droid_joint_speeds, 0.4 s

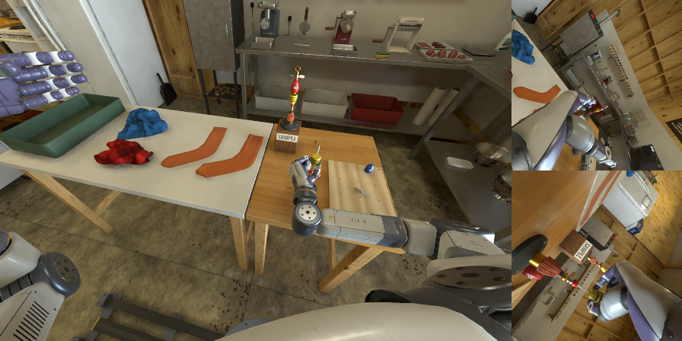R joints 23 54 -60 126 -48 -87 3, 508 -332 946, 48 -88 4, 88 48 3, 9, tips 16 29 124, 15 62 125, 7 44 64, -10 42 57, -22 41 52. L joints 48 21 17 119 83 -92 93, 479 182 1299, -4 -100 7, -98 6 20, 96, tips 15 12 123, 21 -106 124, 4 -106 125, -13 -107 122, -28 -104 102. Torso joints 674. Camera 127 -22 1386, 66 -19 -73, -27 -96 0

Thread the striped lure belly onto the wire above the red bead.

[-0.06, -0.01, 0.02, -0.04, 0.09, 0.06, 0.13, 1.00, 0.000, 0.000, 0.000, 0.000, 0.000, 0.000, 0.000, 0.000, 0.000, 0.000, 0.000, 0.000, 0.000, 0.000, 0.000, 0.00, 0.00, 0.00, 0.00, 0.00, 0.00, 0.00, 0.00, 0.000, 0.000, 0.000, 0.000, 0.000, 0.000, 0.000, 0.000, 0.000, 0.000, 0.000, 0.000, 0.000, 0.000, 0.000, 0.000]
